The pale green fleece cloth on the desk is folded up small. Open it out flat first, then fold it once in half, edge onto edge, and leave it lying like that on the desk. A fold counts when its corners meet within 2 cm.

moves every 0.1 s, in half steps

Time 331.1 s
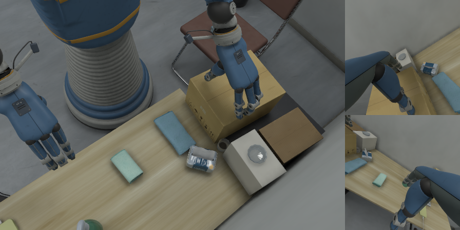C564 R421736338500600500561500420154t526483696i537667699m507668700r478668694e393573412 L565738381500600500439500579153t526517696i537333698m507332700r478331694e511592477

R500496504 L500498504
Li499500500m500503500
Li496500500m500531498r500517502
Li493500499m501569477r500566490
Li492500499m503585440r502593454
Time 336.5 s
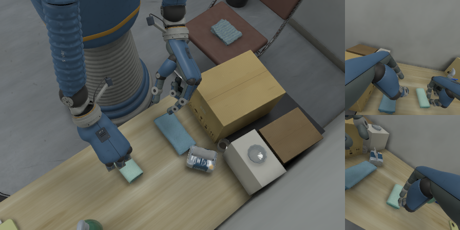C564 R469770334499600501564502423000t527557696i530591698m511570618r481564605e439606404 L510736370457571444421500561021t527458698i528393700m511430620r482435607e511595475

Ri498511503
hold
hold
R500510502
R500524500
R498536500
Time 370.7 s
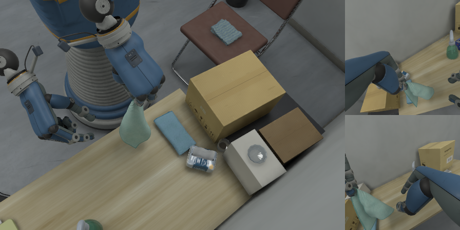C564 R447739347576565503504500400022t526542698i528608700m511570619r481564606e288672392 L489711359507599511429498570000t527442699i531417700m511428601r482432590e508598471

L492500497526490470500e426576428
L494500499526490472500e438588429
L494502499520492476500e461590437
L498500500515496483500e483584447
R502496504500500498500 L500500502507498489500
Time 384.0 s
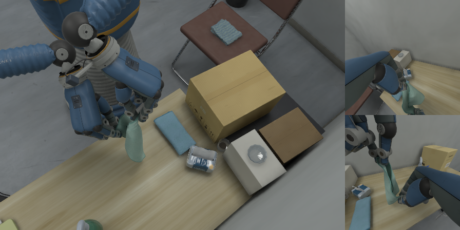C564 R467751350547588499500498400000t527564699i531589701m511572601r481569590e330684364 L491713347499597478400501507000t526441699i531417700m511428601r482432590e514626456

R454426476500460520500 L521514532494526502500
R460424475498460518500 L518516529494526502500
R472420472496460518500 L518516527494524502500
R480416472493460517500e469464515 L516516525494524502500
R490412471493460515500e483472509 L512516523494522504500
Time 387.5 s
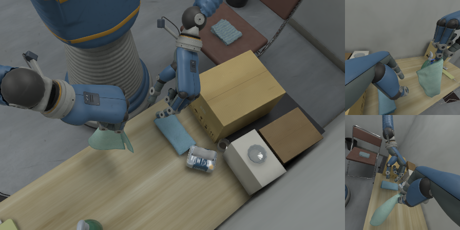C564 R468711340501600500598499521000t527565699i531589701m511572601r481569590e337664361 L504738368443576470454500589018t527456698i529394700m510430620r482435606e584649505

hold
hold
hold
hold
hold
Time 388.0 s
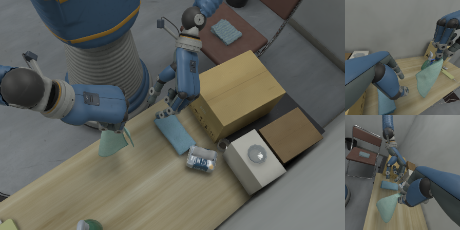C564 R468711340501600500598499521000t527565699i531589701m511572601r481569590e337664361 L504738368443576470454500589018t527456698i529394700m510430620r482435606e584649505

hold
hold
hold
hold
Li499500500
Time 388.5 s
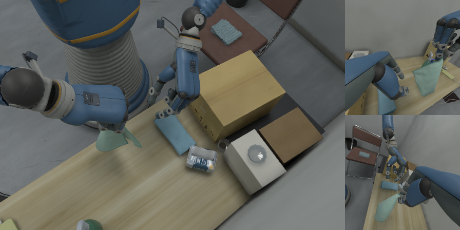C564 R468711340501600500598499521000t527565699i531589701m511572601r481569590e337664361 L504738368443576470454500589018t527456698i529394700m510430620r482435606e584649505

hold
hold
hold
Li500501500
hold
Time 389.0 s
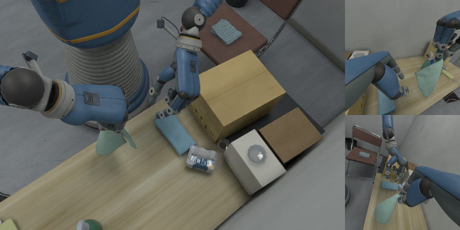C564 R468711340501600500598499521000t527565699i531589701m511572601r481569590e337664361 L504738368443576470454500589018t527456698i528394700m510430620r482435606e584649505

hold
hold
hold
hold
Lm499500500
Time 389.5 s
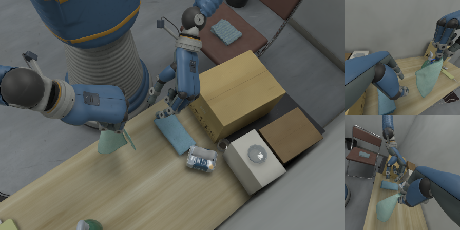C564 R468711340501600500598499521000t527565699i531589701m511572601r481569590e337664361 L504738368443576470454500589018t527456698i528394700m510430620r482435606e584649505

hold
Li501500500
hold
hold
Lm499500500
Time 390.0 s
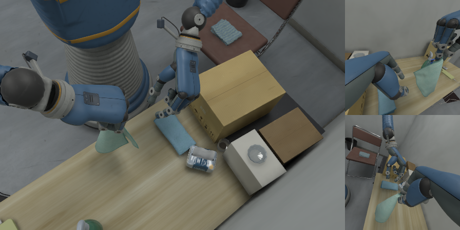C564 R468711340501600500598499521000t527565699i531589701m511572601r481569590e337664361 L504738368443576470454500589018t527456698i530394700m509430620r482435606e584649505

hold
hold
Lm499500500
hold
Li501500500m499500500
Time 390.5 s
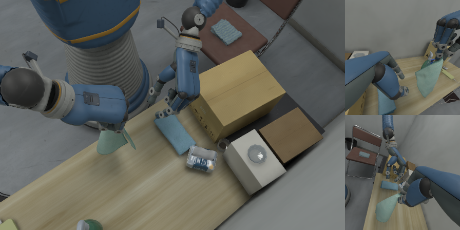C564 R468711340501600500598499521000t527565699i531589701m511572601r481569590e337664361 L504738368443576470454500589018t527456698i530394700m508430620r482435606e584649505

Lm499500500
Li501500500m498500500
Li502499500
hold
Li501499500
Lm499500499
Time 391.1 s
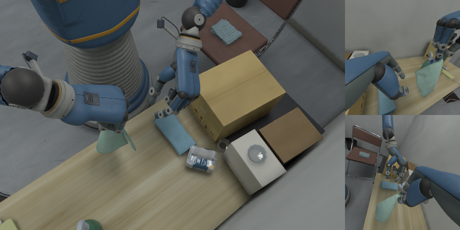C564 R468711340501600500598499521000t527565699i531589701m511572601r481569590e337664361 L504738368443576470454500589018t527456698i533394700m506430620r482435606e584649505

Li501500500
Lm499500500
Lm499500500
Lm499500500
Lm499500500
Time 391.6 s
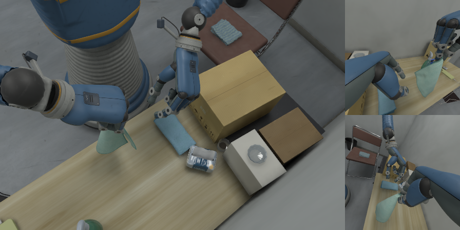C564 R468711340501600500598499521000t527565699i531589701m511572601r481569590e337664361 L504738368443576470454500589018t527456698i535395700m505430620r482435606e584649505

Li500499500m499500500
Lm499500500
Li501499500m498500500
R500496504500496500500 L498498502500502500500
R500496504500490500500 L498500500500504500500
R500498504500480500500 L496502494500506500500m499500500
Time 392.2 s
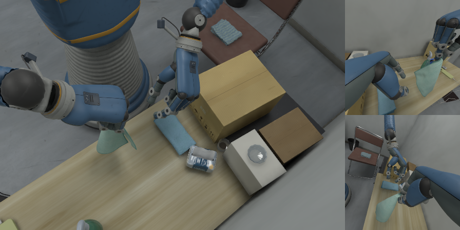C564 R468711340501600500597499525000t527565699i531589701m511572601r481569590e338664361 L503739368442576471455500589018t527456698i537394700m504430620r482435606e583649504

R500498504498470500500e541516488 L495504490500510502500i501500500m498500500
R500498502498462500500 L495504486498514502500
R500496504500458502500 L495504484498514504500e475478466
R500494504500456502500 L493504485498514502500e469468461
R502496504500456502500 L493504485498514502500e462462455
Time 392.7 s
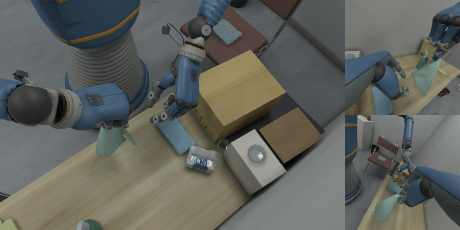C564 R468711340501600500585499553000t527565699i531589701m511572601r481569590e346666358 L502741364437575478465499594018t527456698i538394700m502430620r482435607e579644499

R500498504498456502500 L493504485498516502500e451454446
R500498504498456502500 L493504485498514502500
R500496504498456502500 L494504482498514502500
R502496504500456502500 L495504484498514502500
R500494504498456504500 L495504484498514502500
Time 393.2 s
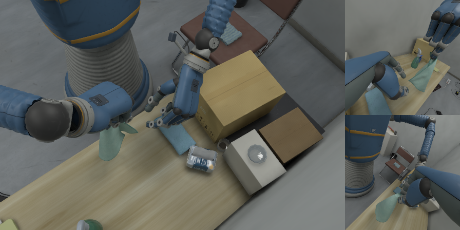C564 R468711340502600500561499579000t527565699i531589701m511572601r481569590e358666356 L500742360432572485478500598018t527456698i538394700m502430620r482435607e568633488

R500496504498456504500e586498495 L495504484500514500500
R502496504498456502500 L493504485500514500500
R502496504498458502500 L491504487500512500500
R500496504498464502500e570486500 L491504489500510502500
R501496506498472504500e554476503 L493502493498508502500
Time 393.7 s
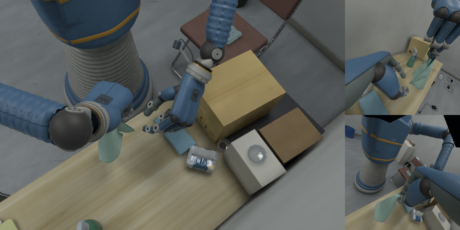C564 R468711340501600500532499595000t526565699i531589701m511572601r481569590e371665356 L498744356430571493489499599018t527456698i538394700m502430619r482435607e556629478

R501496506498482502500 L498502496498506500500
L498498500
R500496504498498502500
hold
hold
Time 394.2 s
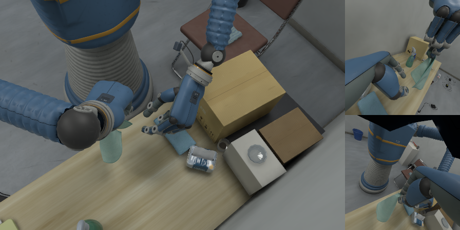C564 R468711340500600500527500596000t526565699i531589701m511572601r481569590e375662356 L497744356430571494491500600018t527456698i538394700m502430620r482435607e554629476

hold
hold
hold
hold
hold
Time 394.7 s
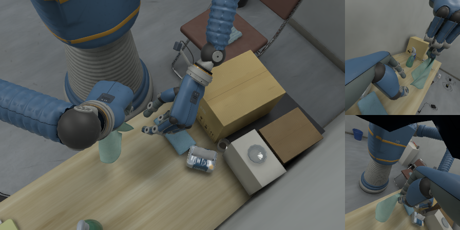C564 R468711340500600500527500596000t526565699i531589701m511572601r481569590e375662356 L498744356430571493491500600018t527456698i538394700m502430620r482435607e555630476

hold
hold
hold
hold
hold
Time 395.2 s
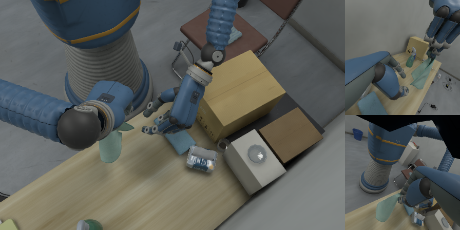C564 R468711340500600500527500596000t526565699i531589701m511572601r481569590e375662356 L498744356430571493491500600018t527456698i538394700m502430620r482435607e555630476

hold
hold
hold
hold
hold
hold
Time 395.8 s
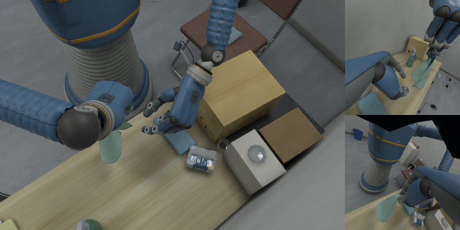C564 R468711340500600500527500596000t526565699i531589701m511572601r481569590e375662356 L498744356430571493491500600018t527456698i538394700m502430619r482435607e555630476

hold
hold
hold
hold
hold
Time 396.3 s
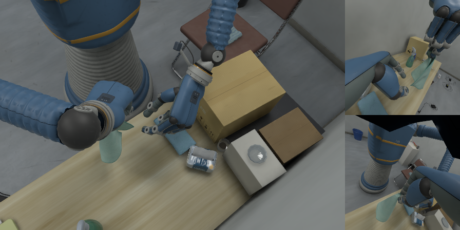C564 R468711340500600500527500596000t526565699i531589701m511572601r481569590e375662356 L498744356430571493491500600018t527456698i538394700m502430620r482435607e555630476

hold
hold
hold
hold
hold
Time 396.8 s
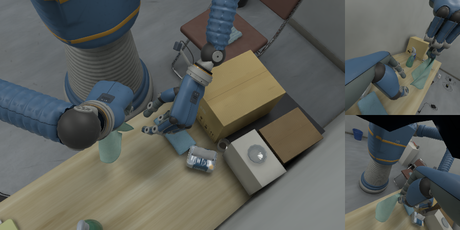C564 R468711340500600500527500596000t526565699i531589701m511572601r481569590e375662356 L498744356430571493491500600018t527456698i538394700m502430620r482435607e555630476

L490502501
L476506498
L457512496
L447514492
L443516493
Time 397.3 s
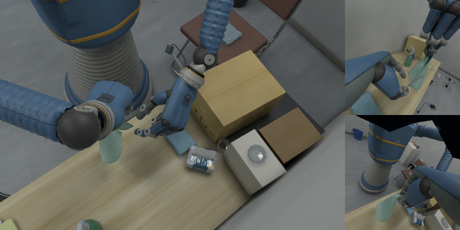C564 R468711340500600500527500596000t526565699i531589701m511572601r481569590e375662356 L490747354430571494491500600018t527456698i538394700m502430620r482435607e554632474

L445512495
L454512498
L464508499
L478504502
hold
